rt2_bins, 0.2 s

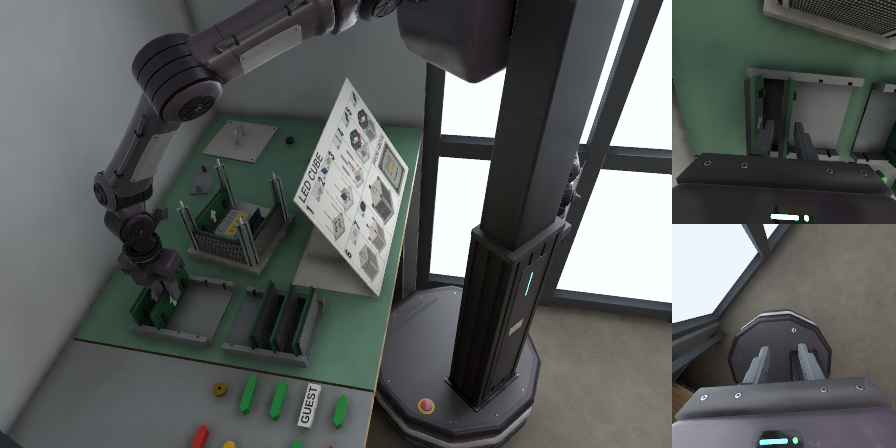R -40 -258 592, 0 0 -100, -100 0 0, 40. L 245 648 882, 0 0 -100, -78 -63 0, 28. Base. Camera -521 695 1724, 59 -37 -72, -59 -80 -8

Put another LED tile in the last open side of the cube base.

0 128 128 128 128 128 128 162 128 127 124 128 128 128 190 128 128 128
